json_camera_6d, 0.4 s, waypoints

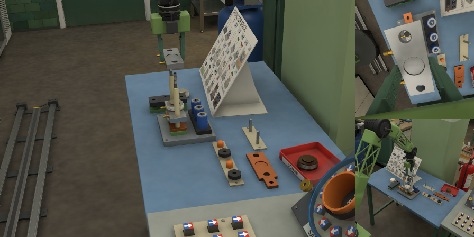R -16 -181 1515, 5 88 47, 99 -12 11, 52. Base. Camera 793, -5 -89 -46
{"arm": {"position": [-0.016, -0.181, 1.515], "rotation": [-0.150, -0.454, 0.878, 0.987, -0.117, 0.108], "gripper": 0.052}, "base": [0.000, 0.000, 0.000]}

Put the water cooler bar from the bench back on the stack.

{"arm": {"position": [-0.012, -0.103, 1.555], "rotation": [-0.150, -0.451, 0.880, 0.988, -0.110, 0.112], "gripper": 0.042}, "base": [0.000, 0.000, 0.000]}
